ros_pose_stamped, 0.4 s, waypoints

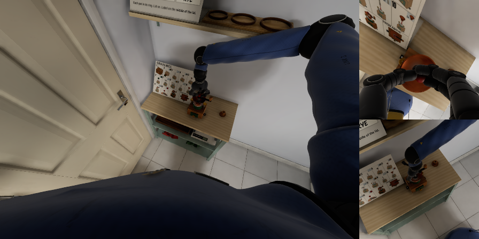R 796 -58 216, 22 -9 -97, 19 -97 13, 4, tips 0 -16 158, 15 1 157, -15 20 161. Base. Camera 126 4 930, 51 7 -86, 13 -99 0
pose: {position: {x: 0.7965, y: -0.0580, z: 0.2164}, orientation: {x: 0.987, y: 0.104, z: 0.105, w: 0.056}}
gripper: {position: 0.0037}
thumb: {thumb_x: 0.0000, thumb_y: -0.0160, thumb_z: 0.1584}
index: {index_x: 0.0152, index_y: 0.0008, index_z: 0.1567}
middle: {middle_x: -0.0152, middle_y: 0.0197, middle_z: 0.1614}
base: {forward: 0.0000, left: 0.0000, turn_left: 0.000}

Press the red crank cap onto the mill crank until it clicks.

pose: {position: {x: 0.7963, y: -0.0581, z: 0.2153}, orientation: {x: 0.987, y: 0.104, z: 0.105, w: 0.056}}
gripper: {position: 0.0019}
thumb: {thumb_x: 0.0000, thumb_y: -0.0168, thumb_z: 0.1582}
index: {index_x: 0.0152, index_y: 0.0012, index_z: 0.1566}
middle: {middle_x: -0.0152, middle_y: 0.0208, middle_z: 0.1612}
base: {forward: -0.0001, left: 0.0000, turn_left: 0.000}
